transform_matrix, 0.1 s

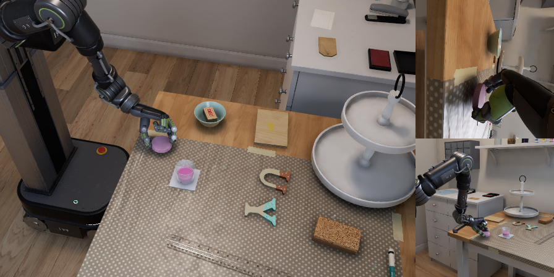R 483 -202 30, 36 -63 -69, 89 45 6, 53, tips 16 14 113, 26 86 113, 7 80 114, -12 46 58, -25 44 53. Camera 775 -1002 953, -13 67 -73, 98 21 2
matrix: -0.278 0.889 0.363 0.483 0.634 0.454 -0.626 -0.202 -0.721 0.056 -0.690 0.030; gripper: 0.053; thumb: 0.016 0.014 0.113; index: 0.026 0.086 0.113; middle: 0.007 0.080 0.114; ring: -0.012 0.046 0.058; little: -0.025 0.044 0.053

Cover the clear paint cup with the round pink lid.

matrix: -0.258 0.906 0.336 0.505 0.664 0.419 -0.620 -0.225 -0.702 0.063 -0.709 0.063; gripper: 0.038; thumb: 0.017 0.021 0.113; index: 0.025 0.082 0.114; little: -0.025 0.045 0.053
